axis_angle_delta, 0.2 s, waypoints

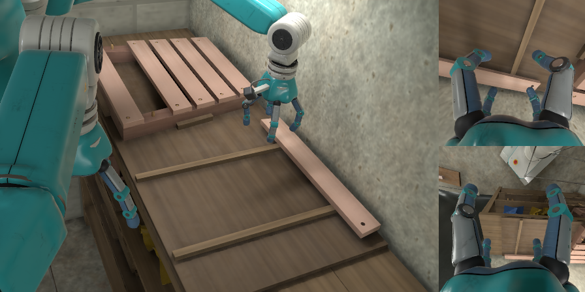R 290 12 1061, 0 0 -100, 0 100 0, 126, tips 0 -73 123, 72 0 123, 0 72 123, -72 0 123. L 460 514 911, -2 0 -100, -97 -23 2, 87, tips 0 50 123, 50 0 123, 0 -50 123, -50 0 123. Base. Camera 543 -377 1508, -17 78 -60, 96 28 9

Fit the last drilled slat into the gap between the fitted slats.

right position: 0.0 0.0 0.0
left position: 5.2 -1.4 -0.1; rotation: 0.00 0.00 -1.00 10.0; gripper: 8.7; thumb: 0.0 0.0 0.0; index: 0.0 0.0 0.0; middle: 0.0 0.0 0.0; ring: 0.0 0.0 0.0
base: 0.0 0.0 0.0
